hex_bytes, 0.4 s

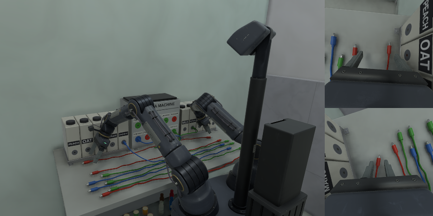R 349 569 1418, 47 87 15, 32 0 -95, 30. L -361 576 1021, -43 87 -25, -51 0 86, 93. Base. Camera 632, 1 27 96, 100 -3 0

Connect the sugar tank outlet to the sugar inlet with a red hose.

7328EE91E8227FF7D93D380081F9C080080080026F800800800
